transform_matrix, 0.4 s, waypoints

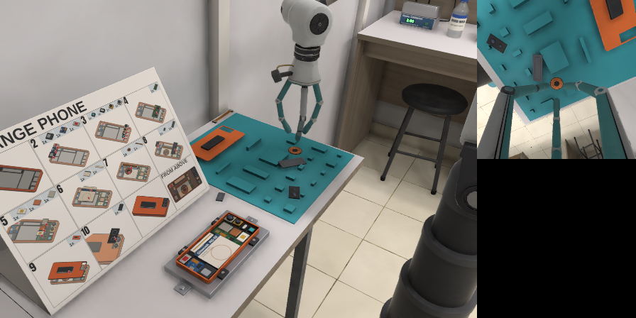R 426 -216 63, 0 1 -100, 52 -86 0, 33, tips 0 -23 200, 20 11 200, -20 12 200. Base. Camera 50 680 626, 43 -70 -56, -84 -54 3
matrix: 0.857 0.515 -0.001 0.426 0.515 -0.857 0.005 -0.216 0.002 -0.005 -1.000 0.063; gripper: 0.033; thumb: 0.000 -0.023 0.200; index: 0.020 0.011 0.200; middle: -0.020 0.012 0.200
base: 0.000 0.000 0.000

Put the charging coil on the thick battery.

matrix: 0.853 0.523 -0.002 0.425 0.523 -0.853 -0.003 -0.216 -0.003 0.001 -1.000 0.014; index: 0.020 0.012 0.200; middle: -0.020 0.011 0.200
